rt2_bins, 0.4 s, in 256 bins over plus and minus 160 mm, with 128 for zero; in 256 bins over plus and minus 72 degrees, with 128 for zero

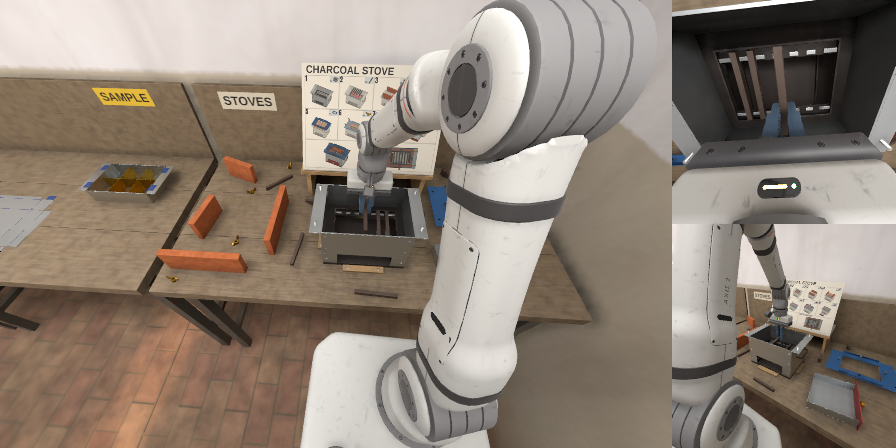R 485 122 140, -1 1 -100, -3 100 1, 9. Base. Camera -1 157 674, 62 6 -78, 10 -100 0

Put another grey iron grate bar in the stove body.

0 129 118 108 128 128 128 254 128 128 128
